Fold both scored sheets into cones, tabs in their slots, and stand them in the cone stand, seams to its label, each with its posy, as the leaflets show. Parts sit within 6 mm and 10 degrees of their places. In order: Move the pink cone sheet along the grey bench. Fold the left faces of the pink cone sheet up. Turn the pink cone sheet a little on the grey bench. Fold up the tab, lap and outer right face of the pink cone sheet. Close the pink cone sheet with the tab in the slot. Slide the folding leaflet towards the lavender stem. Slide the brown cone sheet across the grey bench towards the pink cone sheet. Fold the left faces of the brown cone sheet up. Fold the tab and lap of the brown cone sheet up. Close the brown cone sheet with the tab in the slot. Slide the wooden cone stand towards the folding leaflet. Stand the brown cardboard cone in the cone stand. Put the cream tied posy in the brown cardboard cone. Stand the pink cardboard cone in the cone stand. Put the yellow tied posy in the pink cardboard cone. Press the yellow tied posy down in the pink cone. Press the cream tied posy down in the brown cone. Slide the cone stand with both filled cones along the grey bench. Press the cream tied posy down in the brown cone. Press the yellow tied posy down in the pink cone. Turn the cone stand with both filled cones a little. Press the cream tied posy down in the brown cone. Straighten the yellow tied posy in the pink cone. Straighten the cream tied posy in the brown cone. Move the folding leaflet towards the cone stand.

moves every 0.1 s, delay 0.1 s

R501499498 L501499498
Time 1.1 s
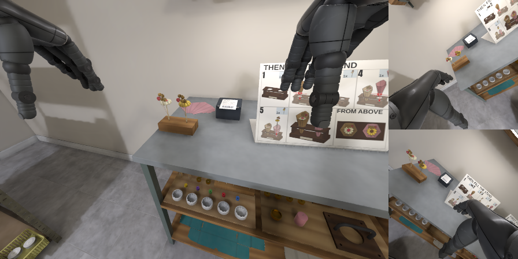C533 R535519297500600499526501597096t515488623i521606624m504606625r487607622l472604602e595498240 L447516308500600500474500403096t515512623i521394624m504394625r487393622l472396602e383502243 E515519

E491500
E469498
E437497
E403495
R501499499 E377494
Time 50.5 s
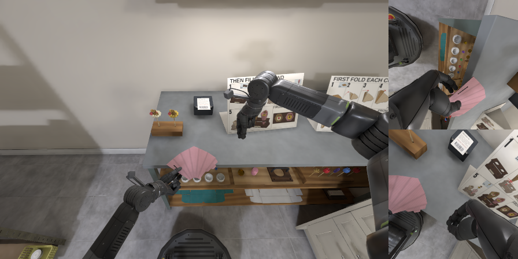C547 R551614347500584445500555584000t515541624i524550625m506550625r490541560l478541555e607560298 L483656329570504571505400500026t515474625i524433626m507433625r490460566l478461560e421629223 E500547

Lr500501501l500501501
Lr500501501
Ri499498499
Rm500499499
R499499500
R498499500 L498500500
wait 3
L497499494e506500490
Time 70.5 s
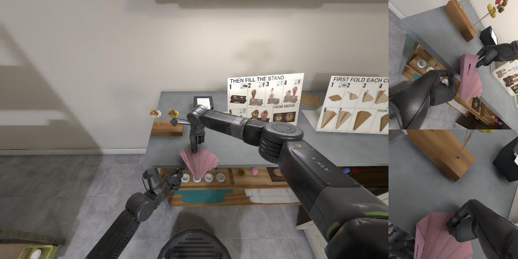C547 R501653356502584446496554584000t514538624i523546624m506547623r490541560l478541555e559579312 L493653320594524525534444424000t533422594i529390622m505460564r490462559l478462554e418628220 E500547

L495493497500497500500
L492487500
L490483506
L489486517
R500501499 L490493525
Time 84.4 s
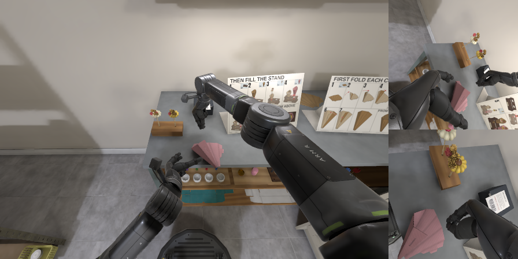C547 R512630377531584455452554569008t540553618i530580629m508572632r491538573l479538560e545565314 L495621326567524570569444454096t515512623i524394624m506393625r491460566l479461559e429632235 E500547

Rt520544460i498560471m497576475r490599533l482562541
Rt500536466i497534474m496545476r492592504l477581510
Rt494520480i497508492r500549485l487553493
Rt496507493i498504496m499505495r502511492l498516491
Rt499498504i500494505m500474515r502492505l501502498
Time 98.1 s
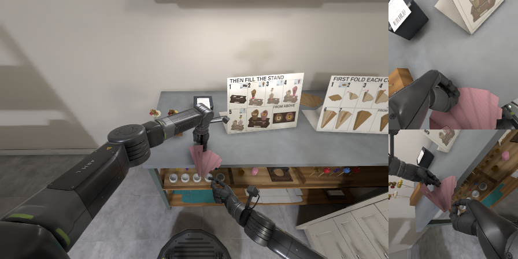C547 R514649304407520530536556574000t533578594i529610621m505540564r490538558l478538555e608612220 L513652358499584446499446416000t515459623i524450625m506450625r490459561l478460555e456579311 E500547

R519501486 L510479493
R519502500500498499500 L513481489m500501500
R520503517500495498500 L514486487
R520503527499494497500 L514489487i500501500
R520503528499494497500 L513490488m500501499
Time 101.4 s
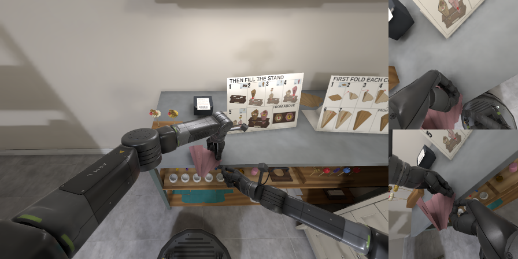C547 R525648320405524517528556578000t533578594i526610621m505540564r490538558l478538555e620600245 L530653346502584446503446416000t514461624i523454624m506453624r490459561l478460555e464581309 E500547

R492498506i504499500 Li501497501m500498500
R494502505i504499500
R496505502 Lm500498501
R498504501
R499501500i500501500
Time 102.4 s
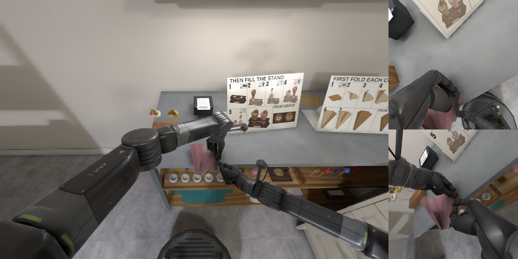C547 R525645320405524517528556578000t533578594i530610621m505540564r490538558l478538555e621599244 L530653346502584446503446416000t514461624i523453624m506453624r490459561l478460555e464581309 E500547

R510514489 L496492499
R504519494 L485491511t500498499
R498519500 L475494522
R490513504 L479501518i500501500
R485506505 L491507507m500501500
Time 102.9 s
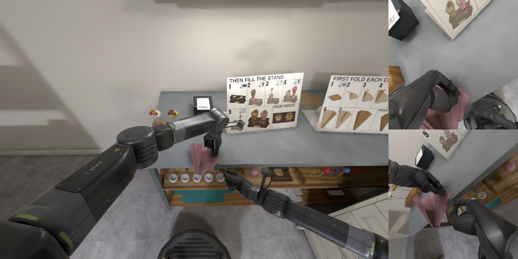C547 R527653317404524517528556578000t533578594i529610621m505540564r490538558l478538555e619602241 L524650351501584446503446416000t514460623i524451625m506450625r490459561l478460555e460580310 E500547

R487500504 L499509500
R492498503 L500507499t500498500
R496497503 Li500499500
R496495503 L499505497
R496494502
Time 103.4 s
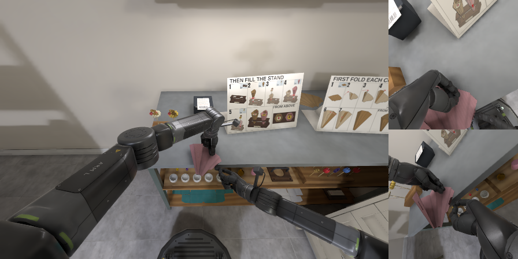C547 R523653320404524517528556578000t533578594i529610621m505540564r490538558l478538555e617604244 L523653352502584446503446416000t514461624i523453624m505453624r490459561l478460555e462581310 E500547

R497493500
R499492499 L499504497
R501492499e504494503
R500493500i500499500
R500493501
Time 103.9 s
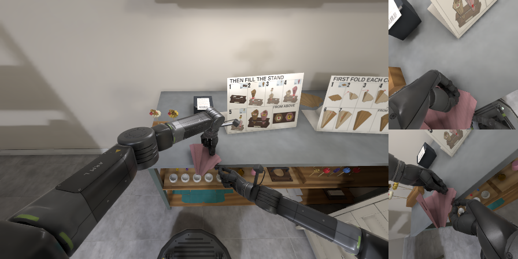C547 R522650320404524517528556578000t533578594i528611621m505540564r490538558l478538555e618602244 L523653352502584446503446416000t514461624i523453624m505453624r490459561l478460555e462581310 E500547

R500492504
R501492506 Lt501497499
R502493509
R502494510i502500500
R502494511
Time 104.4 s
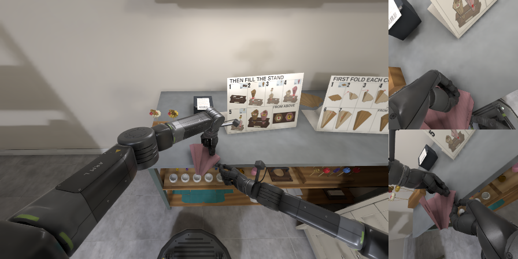C547 R523647322404524517528556578000t533578594i527609621m505540564r490538558l478538555e619600247 L523653352502584446503446416000t514461624i523453624m505453624r490459561l478460555e462581310 E500547

R501495512i502500500 Lm500497501
R500496513i502501500
R499498512
R499498508
R499499502
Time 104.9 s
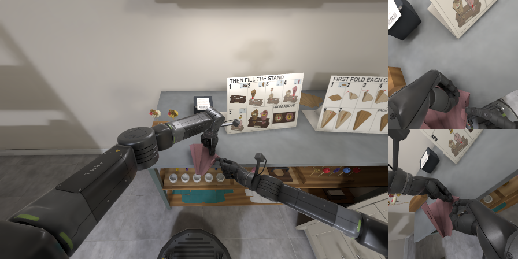C547 R524645328404524517528556578000t533578594i530609622m505540564r490538558l478538555e619599252 L523653352502584446503446416000t514461624i523453624m505453624r490459561l478460555e462581309 E500547

R500499497
R503500494i500501500
R507502489
R509504486
R506503488i499500500
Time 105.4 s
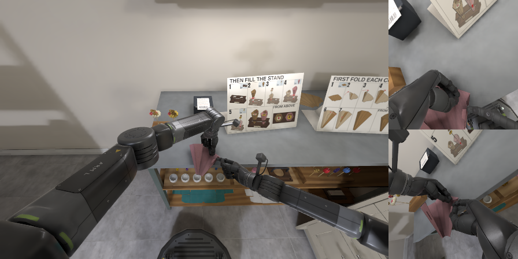C547 R526646325405524517528556578000t533578594i530610622m505540564r490538558l478538555e621598248 L523653352502584446503446416000t514461624i523453624m505453624r490459561l478460555e462581309 E500547

hold
hold
hold
hold
R501499497 L499504495t500498499
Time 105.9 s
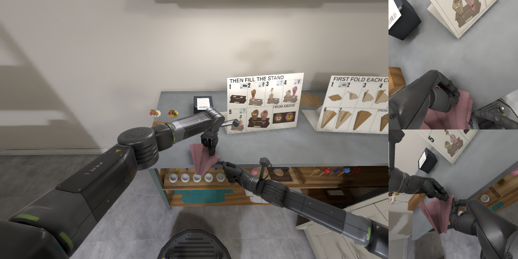C547 R527646323404524517528556578000t533578594i529610622m505540564r490538558l478538555e621598247 L523653352502584446503446416000t514461624i523453624m505453624r490459561l478460555e462581309 E500547

R503499493 L499503492
R505500491 L499502490
R504500491 L498501490
R502499494 L498501492
L498500494
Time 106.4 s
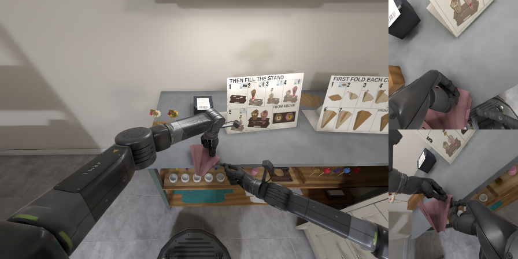C547 R529647320404524517528556578000t533578594i529610622m505540564r490538558l478538555e622596243 L523652350502584446503446416000t514461623i523452624m505452624r490459561l478460555e459582310 E500547

Lt500498499
R499499500
Lt500498499m500499500
hold
hold
R488503497500504500500 L499494498t500497500e498494502
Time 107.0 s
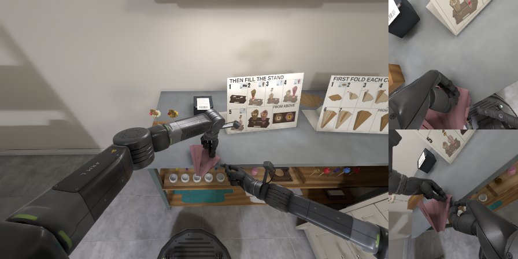C547 R529647320404524517528556578000t533578594i529610622m505540564r490538558l478538555e622596243 L523652349502584446503446416000t514461623i523452624m505452624r490459561l478460555e458582310 E500547

R479507495500509500500e478532481 L498488500m500500501
R481509495500508500500 L490489509500502500500
R490510497 L482496518500505500500
R495511499 L477500524500506500500
R495511500 L479502524500506499500m501501499
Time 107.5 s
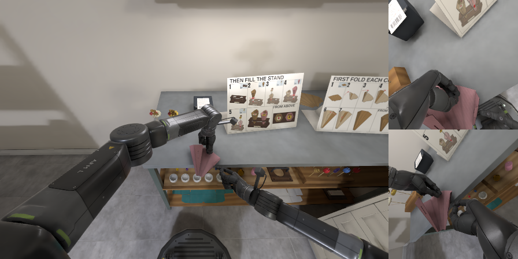C547 R523651319406524525535556575000t533578594i529610622m505540564r490538558l478538555e615607238 L518650355499584445499445416000t514460623i524451625m505451625r490459561l478460555e458579311 E500547

R488508499 L486505516
R481504497 L494508506501502500500
R482501498 L499509499t499497500
R488499500 L499507498
R492497502
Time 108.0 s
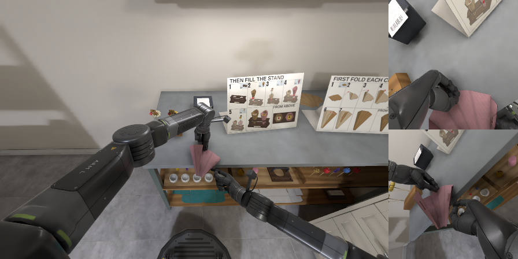C547 R516654319406524525535556575000t533578594i529610622m505540564r490538558l478538555e610612238 L514653360497584446495446416000t514460624i523452624m506452624r490459561l478460555e460580311 E500547

R493495503
R494493503
R496492502 Lt500497498
R499491500
R500489500i500501499 Lm500499501
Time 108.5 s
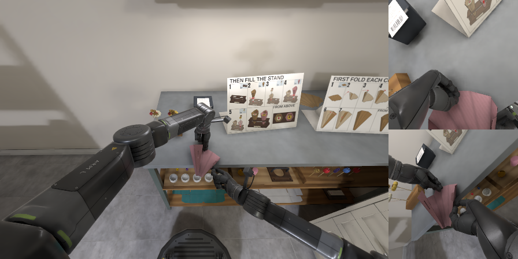C547 R514651320406524525535556575000t533578594i529611622m505540564r490538558l478538555e609613239 L514653360497585447495447416000t514461624i523453624m506453624r490459561l478460555e460580311 E500547

R501488503
R500488507i501500500
R501488512i501499500e504494514 Lm500498501
R500488516e504494517
R500489518i502499500e502495518
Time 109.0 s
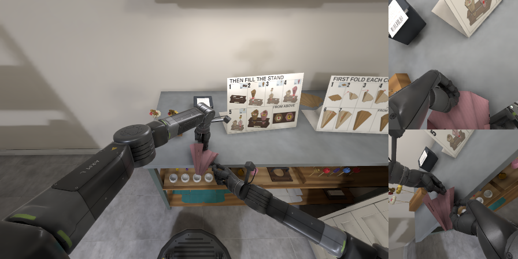C547 R515645324406524525535556575000t533578594i528610621m505540564r490538558l478538555e611610244 L514653360497584447495446416000t514461623i523454624m506453624r490459561l478460555e460580311 E500547

R498491518e500497517
R498494512e499498511 L498504497t500497499
R499498502e500499502
R506508484e505498484
R514514473e510495473 L498503497
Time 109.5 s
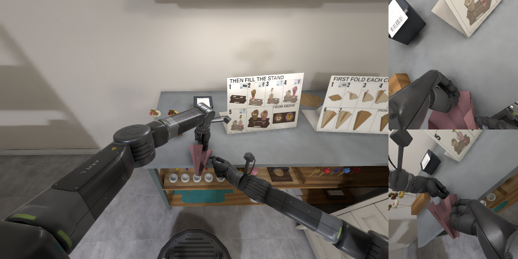C547 R516644327406524525535556575000t533578594i530610621m505540564r490538558l478538555e611609247 L514653360497585447495447416000t514462623i523454624m506453624r490459561l478460555e460580310 E500547

R523511492e514488488 L498497497m500497501
R528503520i499500500e515481512 L497492498
R524497529e513481520 L490491504
R517496519e510485513 L482494509
R508497507e506492505 L480498503m500501500
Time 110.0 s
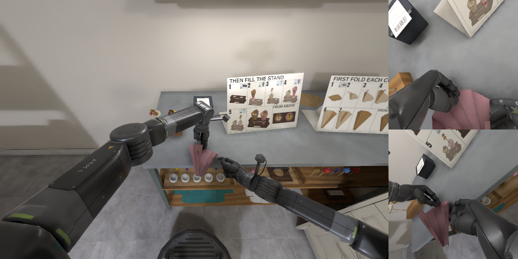C547 R527647331406524525534556575000t533578595i529610621m505540564r490538558l478538555e617602247 L511650361497584446495446416000t514460623i524451625m506450625r490459561l478460555e456579311 E500547

Re503496501 L484500494
L491504492t500497500
L496506495
L500507498m500501499
L500506499
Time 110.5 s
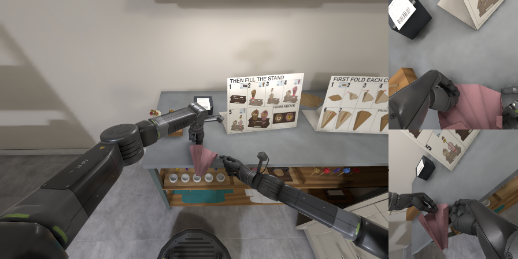C547 R528646332406524525535556575000t533578595i529610621m505540564r490538558l478538555e618601248 L507653360497584446495446416000t514460624i523452624m506451625r490459561l478460555e451580312 E500547

L499505498
L499504497499500500500
hold
R500499500
hold
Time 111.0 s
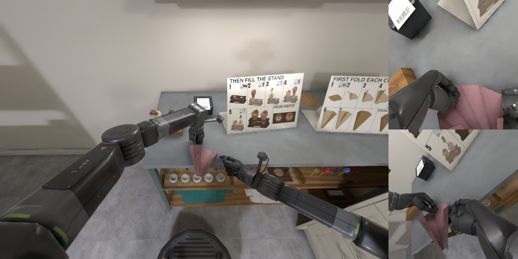C547 R528646332406524525535556575000t533578595i529610621m505540564r490538558l478538555e618601248 L507653360497584446496446416000t514461624i523453624m506453624r490459561l478460555e452580312 E500547

R497489494499501497500
R491470484498502492500 Lm500498501
R485463483498502490500
R482472492
R481486501 Lt500497499
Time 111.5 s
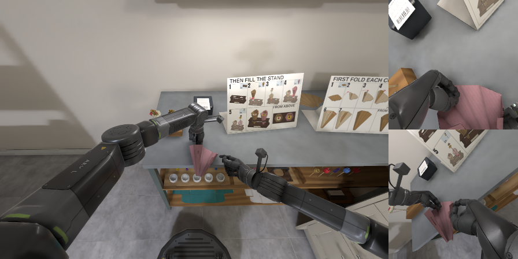C547 R524636327410534527542554573000t533578595i529610621m505540564r490538558l478538555e618601249 L507653360497584446495446416000t514461624i523453624m506452624r490459561l478460555e452580312 E500547

R483497504e490509511
R489503503
R494505501
R499505500 Lt500497498
R501503498
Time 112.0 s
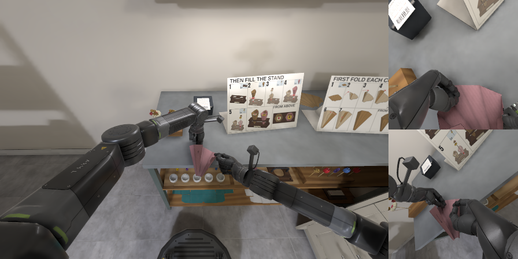C547 R519637328410534527542554573000t533578595i529610621m505540564r490538558l478538555e615604252 L507653360497584446495446416000t514461624i523453624m505453624r490459561l478460555e452580312 E500547

R502502498
R502501498
R502501498
hold
R500498499
